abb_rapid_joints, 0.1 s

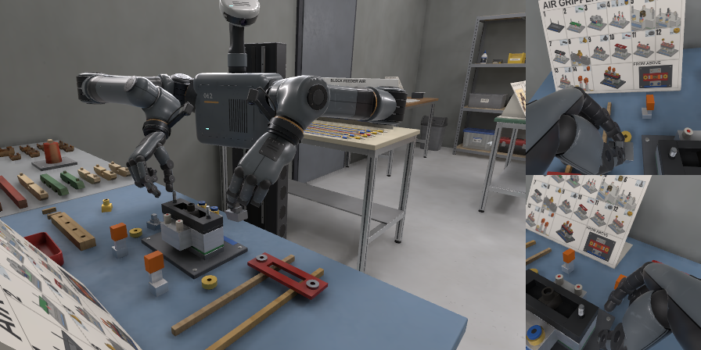R joints 84 45 -71 104 -122 67 -80, 536 88 112, 3 42 -91, 99 -14 -3, 12, tips 17 26 123, 25 66 125, 6 44 75, -13 40 66. L joints 28 87 -20 111 88 -59 49, 589 328 145, -5 -43 -90, -98 -14 12, 0, tips 16 -36 123, 24 -55 125, 6 -45 63, -14 -43 56. Torso joints 537. Base. Camera 1068 626 375, -85 -44 -30, -46 89 0
T_ROB_R: MoveAbsJ [84.5,45.2,-70.9,103.9,-122.3,67.2,-80.4], vmax, fine, tool0;
T_ROB_R: g_MoveTo 12.1;
T_ROB_R: Set_thumb [17.0,26.2,123.3];
T_ROB_R: Set_index [25.2,66.1,124.8];
T_ROB_R: Set_middle [5.6,43.6,74.9];
T_ROB_R: Set_ring [-13.1,40.1,66.3];
T_ROB_L: MoveAbsJ [28.3,87.4,-20.3,111.1,88.3,-59.2,49.1], vmax, fine, tool0;
T_ROB_L: g_MoveTo 0.0;
T_ROB_L: Set_thumb [16.0,-36.1,123.1];
T_ROB_L: Set_index [24.2,-55.0,124.9];
T_ROB_L: Set_middle [5.6,-45.1,63.4];
T_ROB_L: Set_ring [-13.6,-43.1,56.3];
Set_torso [536.9];
Set_base [0.0,0.0,0.0];

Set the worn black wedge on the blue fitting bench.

T_ROB_R: MoveAbsJ [86.1,44.1,-70.6,100.6,-118.7,63.6,-91.4], vmax, fine, tool0;
T_ROB_R: g_MoveTo 12.4;
T_ROB_R: Set_thumb [17.2,26.3,123.3];
T_ROB_R: Set_index [25.1,65.8,124.8];
T_ROB_R: Set_middle [5.6,43.6,75.0];
T_ROB_R: Set_ring [-13.2,40.1,66.4];
T_ROB_L: MoveAbsJ [28.3,87.5,-20.3,111.1,88.4,-59.2,49.1], vmax, fine, tool0;
T_ROB_L: g_MoveTo 0.5;
T_ROB_L: Set_thumb [21.8,-52.7,117.5];
T_ROB_L: Set_index [22.2,-37.2,116.9];
T_ROB_L: Set_middle [5.6,-44.6,63.7];
T_ROB_L: Set_ring [-13.4,-42.5,56.6];
